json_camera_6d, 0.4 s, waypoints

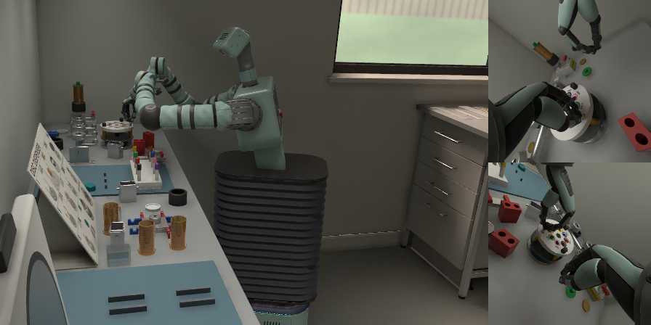R -463 -245 2392, -6 94 32, -81 14 -57, 0, tips 14 34 104, 18 44 104, 3 44 104. L -476 -183 2269, -7 94 33, 82 25 -51, 8, tips 13 -30 104, 20 -51 105, 5 -49 105. Base. Camera 713, 6 -94 -32
{"right": {"position": [-0.463, -0.245, 2.392], "rotation": [0.582, 0.298, -0.757, -0.811, 0.139, -0.569], "gripper": 0.000, "thumb": [0.014, 0.034, 0.104], "index": [0.018, 0.044, 0.104], "middle": [0.003, 0.044, 0.104]}, "left": {"position": [-0.476, -0.183, 2.269], "rotation": [0.564, -0.237, 0.791, 0.822, 0.248, -0.513], "gripper": 0.008, "thumb": [0.013, -0.030, 0.104], "index": [0.020, -0.051, 0.105], "middle": [0.005, -0.049, 0.105]}, "base": [0.000, 0.000, 0.000]}

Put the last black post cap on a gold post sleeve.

{"right": {"position": [-0.463, -0.245, 2.392], "rotation": [0.582, 0.299, -0.756, -0.811, 0.140, -0.569], "gripper": 0.000, "thumb": [0.014, 0.036, 0.104], "index": [0.018, 0.043, 0.104], "middle": [0.003, 0.044, 0.104]}, "left": {"position": [-0.477, -0.173, 2.272], "rotation": [0.565, -0.236, 0.791, 0.820, 0.266, -0.507], "gripper": 0.000, "thumb": [0.015, -0.041, 0.100], "index": [0.019, -0.044, 0.103], "middle": [0.005, -0.045, 0.103]}, "base": [0.000, 0.000, 0.000]}
